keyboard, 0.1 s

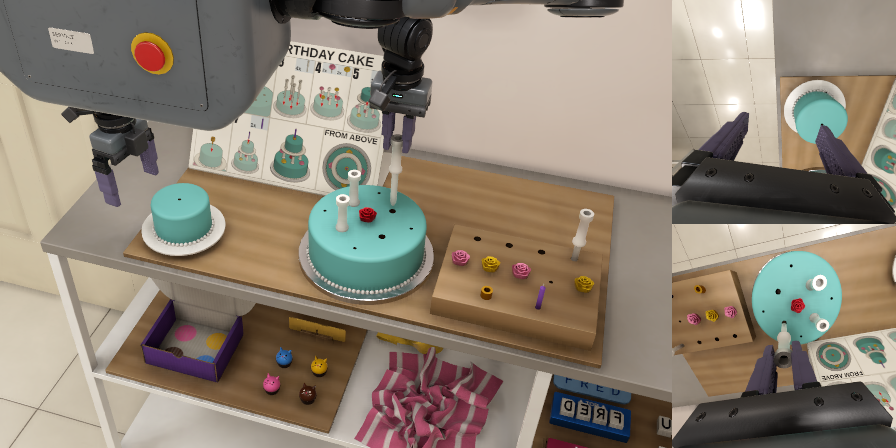R 114 792 1147, 0 100 0, -95 0 30, 23. L -358 869 1124, 4 100 -2, 48 0 88, 94. Base. Camera 1054, 1 65 76, 100 -1 0

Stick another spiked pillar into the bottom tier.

R> f6 x4
